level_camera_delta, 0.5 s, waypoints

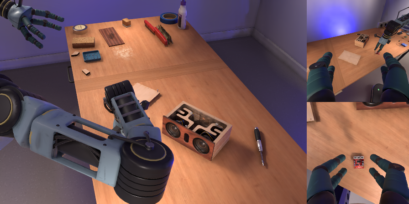R -54 711 650, 11 99 13, 76 0 -65, 55, tips 19 -36 131, 19 36 131, -19 36 131, -19 -36 131. L -333 469 924, 89 42 -20, -21 -1 -98, 112, tips 19 66 131, 19 -66 131, -19 -66 131, -19 66 131. Camera 779, 1 64 77, 100 -2 0

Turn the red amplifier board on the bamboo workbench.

R504547501500499499492t500504500i500496500m500496500r500504500 L500500500500500500500
